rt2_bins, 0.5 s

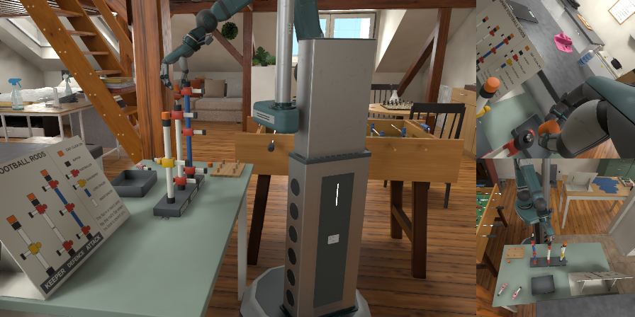R 105 493 404, 1 1 -100, 11 99 1, 15, tips 16 31 124, 22 61 126, 4 61 125. Base. Camera -1103 729 504, 90 -34 -28, -36 -93 0

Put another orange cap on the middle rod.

0 126 127 116 128 129 129 254 127 123 130 128 131 130 128 129 129 128 128 128
